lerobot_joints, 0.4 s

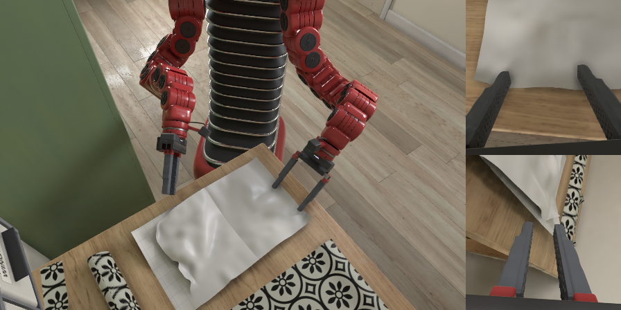R joints -12 4 23 34 23 -27 139, 673 -83 861, 90 10 -43, 45 -17 88, 24. L joints 27 8 16 30 76 -32 156, 606 220 815, 60 -45 -66, -60 -80 0, 80. Torso joints 543. Camera 1039 149 1595, -56 -11 -82, -19 98 0
{"right_j1.pos": -11.8, "right_j2.pos": 4.3, "right_j3.pos": 22.8, "right_j4.pos": 34.5, "right_j5.pos": 23.1, "right_j6.pos": -27.1, "right_j7.pos": 138.7, "right_grip.pos": 30, "left_j1.pos": 26.7, "left_j2.pos": 8.2, "left_j3.pos": 16.2, "left_j4.pos": 30.3, "left_j5.pos": 75.9, "left_j6.pos": -32.1, "left_j7.pos": 155.8, "left_grip.pos": 100, "t1.pos": 543.0}

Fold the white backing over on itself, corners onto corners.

{"right_j1.pos": -10.6, "right_j2.pos": 7.5, "right_j3.pos": 15.7, "right_j4.pos": 33.7, "right_j5.pos": 22.4, "right_j6.pos": -32.1, "right_j7.pos": 146.7, "right_grip.pos": 30, "left_j1.pos": 25.7, "left_j2.pos": 8.1, "left_j3.pos": 16.6, "left_j4.pos": 30.1, "left_j5.pos": 75.1, "left_j6.pos": -32.3, "left_j7.pos": 155.7, "left_grip.pos": 100, "t1.pos": 541.1}
